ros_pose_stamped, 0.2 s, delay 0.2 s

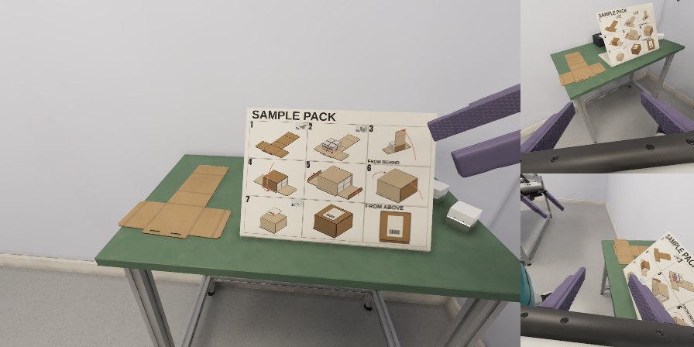R 311 -302 319, 53 66 -54, 78 -63 -1, 83. L 352 244 222, 49 -70 -52, -79 -61 6, 128. Base. Head -20 29. Camera 155 -31 415, 82 -30 -49, -35 -94 0
right_pose: {position: {x: 0.3111, y: -0.3024, z: 0.3187}, orientation: {x: -0.793, y: -0.375, z: -0.432, w: 0.210}}
right_gripper: {position: 0.0831}
left_pose: {position: {x: 0.3518, y: 0.2443, z: 0.2221}, orientation: {x: 0.789, y: -0.372, z: 0.425, w: 0.242}}
left_gripper: {position: 0.1280}
base: {forward: 0.0000, left: 0.0000, turn_left: 0.000}
head: {pan: -0.352, tilt: 0.510}

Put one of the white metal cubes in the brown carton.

right_pose: {position: {x: 0.2920, y: -0.3566, z: 0.3835}, orientation: {x: -0.827, y: -0.345, z: -0.403, w: 0.185}}
right_gripper: {position: 0.0835}
left_pose: {position: {x: 0.3518, y: 0.2443, z: 0.2222}, orientation: {x: 0.789, y: -0.372, z: 0.425, w: 0.242}}
